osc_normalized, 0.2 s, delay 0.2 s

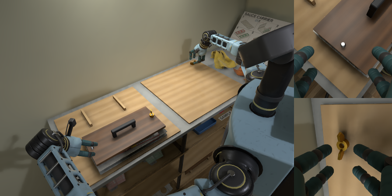R 486 -715 861, 38 -15 -91, -84 36 -41, 29, tips 19 -23 131, 19 22 131, -19 22 131, -19 -22 131. L 583 263 941, 16 -55 -82, -96 -27 0, 80, tips 19 48 131, 19 -48 131, -19 -48 131, -19 47 131. Base. Camera 112 517 1562, 42 -64 -64, -86 -51 -4

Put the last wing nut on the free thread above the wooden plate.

[0.003, -0.003, 0.002, -0.003, -0.006, -0.006, 0.48, 0.000, 0.000, 0.000, 0.000, 0.000, 0.000, 0.000, 0.000, 0.000, 0.000, 0.000, 0.000, -0.004, -0.002, 0.002, 0.000, 0.000, 0.000, -0.43, 0.000, 0.000, 0.000, 0.000, 0.000, 0.000, 0.000, 0.000, 0.000, 0.000, 0.000, 0.000, 0.000, 0.000, 0.000]
